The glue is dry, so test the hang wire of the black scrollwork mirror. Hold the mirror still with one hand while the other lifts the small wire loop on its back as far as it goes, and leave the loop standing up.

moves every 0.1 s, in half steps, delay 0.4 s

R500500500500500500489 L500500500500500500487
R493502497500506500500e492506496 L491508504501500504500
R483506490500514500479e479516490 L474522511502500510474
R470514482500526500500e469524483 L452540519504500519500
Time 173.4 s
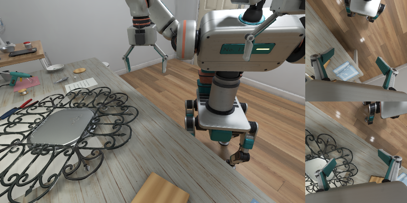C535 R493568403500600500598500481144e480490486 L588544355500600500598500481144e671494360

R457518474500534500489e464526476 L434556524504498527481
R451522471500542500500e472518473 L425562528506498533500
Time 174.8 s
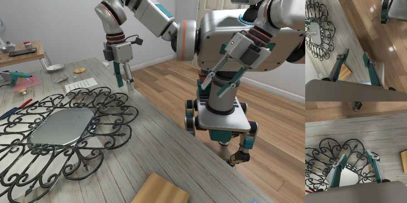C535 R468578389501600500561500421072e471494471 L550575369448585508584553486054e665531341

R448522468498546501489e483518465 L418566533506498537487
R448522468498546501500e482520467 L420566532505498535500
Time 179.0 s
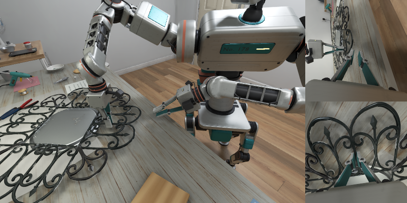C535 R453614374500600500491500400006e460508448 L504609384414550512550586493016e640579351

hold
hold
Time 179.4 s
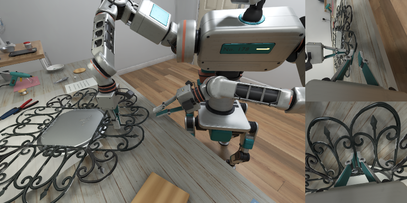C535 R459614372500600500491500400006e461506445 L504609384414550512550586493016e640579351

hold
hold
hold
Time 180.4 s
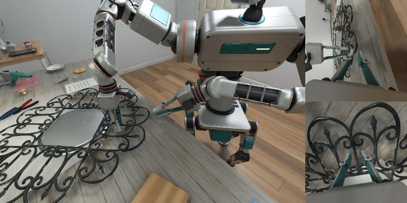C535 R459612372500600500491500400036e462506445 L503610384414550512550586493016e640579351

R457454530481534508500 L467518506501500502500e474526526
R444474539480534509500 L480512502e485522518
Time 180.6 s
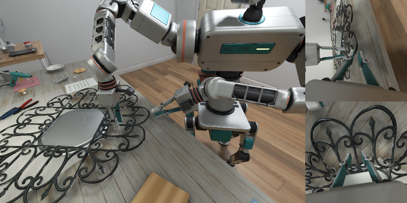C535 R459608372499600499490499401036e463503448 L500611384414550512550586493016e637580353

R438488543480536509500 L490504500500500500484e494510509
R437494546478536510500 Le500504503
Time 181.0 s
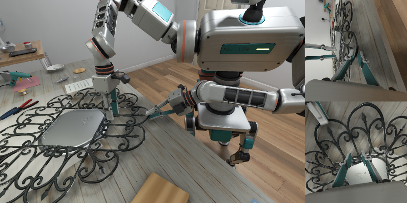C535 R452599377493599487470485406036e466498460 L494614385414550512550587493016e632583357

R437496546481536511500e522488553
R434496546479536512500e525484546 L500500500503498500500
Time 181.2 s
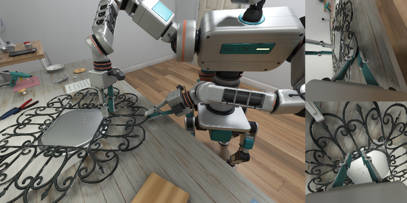C535 R446598381488598481460478411036e467497467 L494614385414550512550586492007e632583357

R436500545481534511500e527482535
R438516533484528509500
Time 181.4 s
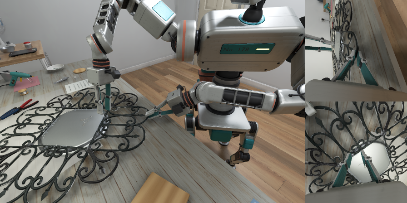C535 R441598385484596477452472417036e469497472 L494614385414550512550586491007e632583357

R446532521487522506500
R459546504
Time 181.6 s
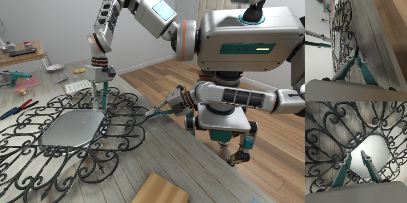C535 R437598388479594474446467423036e471496476 L494614385414550512549586491007e632583357

R471546493497506502500
R484534491
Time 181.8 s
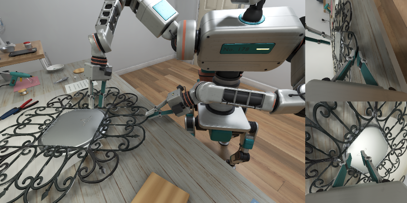C535 R430599392473592471439460431036e473495479 L494614385414550512549587491007e632583357

hold
hold
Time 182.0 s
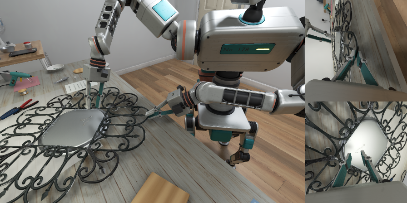C535 R427603392471591470437458434036e472495478 L494614385414550512549587491007e632583357

hold
hold
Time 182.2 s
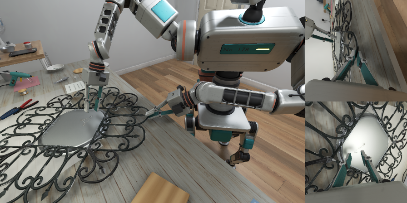C535 R425606392471591470437458435036e469497476 L494614385414550512549587491007e632583357

R499504498
R497508495
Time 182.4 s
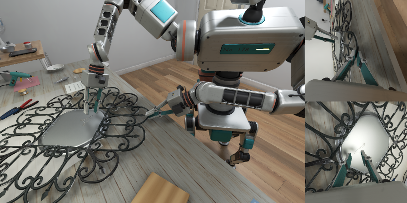C535 R425606392471591470437458435036e469497475 L494614385414550512549587491007e632583357

R495512493
R495512493
R495512493
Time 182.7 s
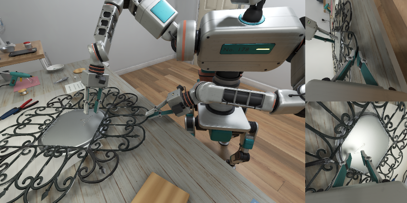C535 R425606392471591470437458435036e469497475 L494614385414550512549587491007e632583357

R495510493
R497512495
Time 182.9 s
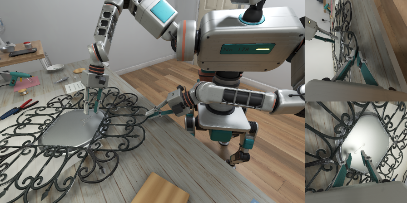C535 R425607391471591470437458435036e468498474 L494614385414550512549587491007e632583357

R497512495
R497512495
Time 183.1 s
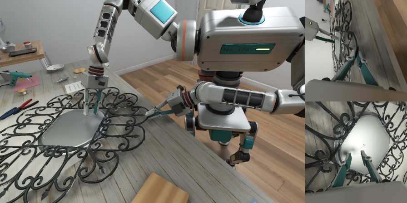C535 R425608391471591470437458435036e468499473 L494614385414550512549587491007e632583357

R500500500 L500500500500500500500
hold
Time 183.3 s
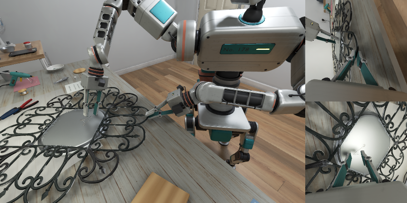C535 R424609390471591470437458435036e467499473 L494614385414550512549587491007e632583357

hold
hold
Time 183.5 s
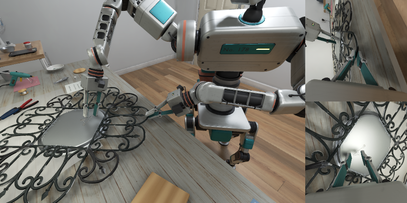C535 R424610390471591470437458435036e467500472 L494614385414550512549587491007e632583357

hold
hold
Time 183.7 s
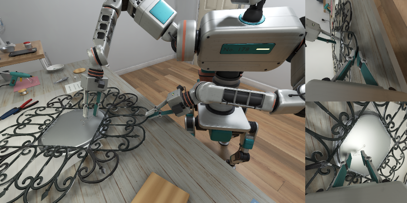C535 R424610390471591470437458435036e467499472 L494614385414550512549587490007e632583357

R498500497
R494498495
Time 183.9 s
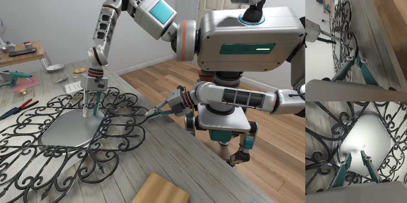C535 R424610390471591470437458435036e467499472 L494614385414550512549587489007e632583357

R491494491
R491488491
R491484491
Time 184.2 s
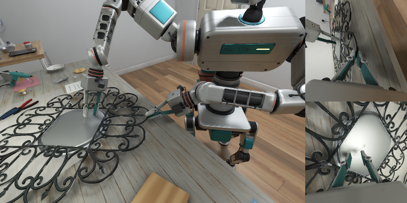C535 R424610390471591470437458435036e467499472 L494614385414550512549587489007e632583357

R490480490
R488480486
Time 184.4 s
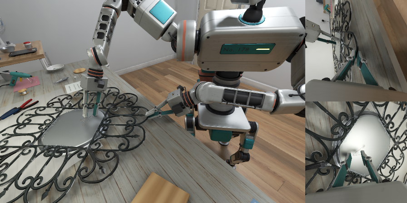C535 R423609389471591470437458435036e467500472 L494614385414550512549587489007e632583357

R485482486
R485484486
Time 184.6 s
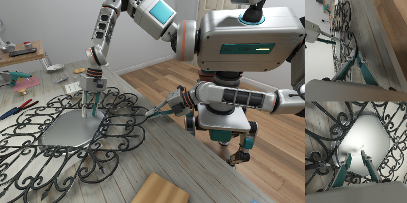C535 R423608388471591470437458435037e467500472 L494614385414550512549587489007e632583357

R486488488
R490492490
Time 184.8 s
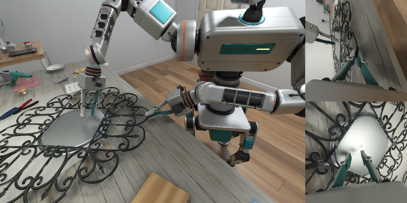C535 R422607388471591470437458434037e467500472 L494614385414550512549587489006e632583357

R491494491
hold
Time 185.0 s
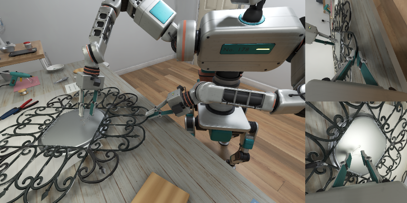C535 R421605386471591470437458435037e466500472 L494614385414550512549587489006e632583357

hold
R499498498
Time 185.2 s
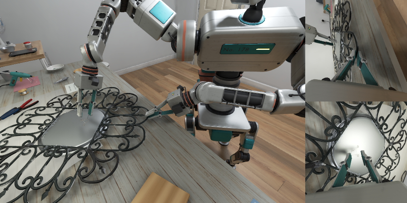C535 R420605385471591470437458435037e466501472 L494614385414550512549587489006e632583357

hold
hold
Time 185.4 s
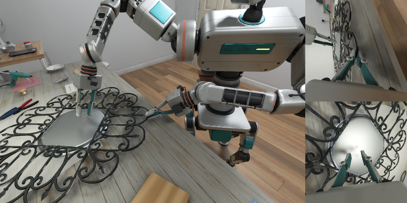C535 R419604385471591470437458435037e466501471 L494614385414550512548587489006e632583357

R506496505
R511490512 L503500500504500499510
R519470521
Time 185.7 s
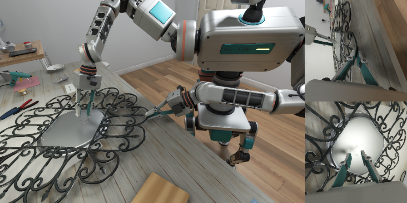C535 R419604385471591470437458435037e466501471 L494614385414550512549587489006e632583357

R525450522500498500500
R539440514508488497500
R551446503514476492504 L503496500
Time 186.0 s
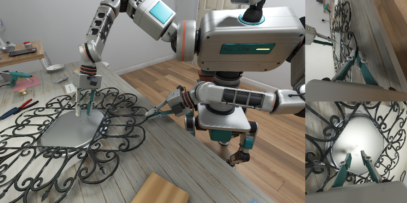C535 R420604386471591470437458435036e466500472 L494614385414550512548587489006e632583357

R563470485520468491500 L518490497
R568490472524462488500 L540478494
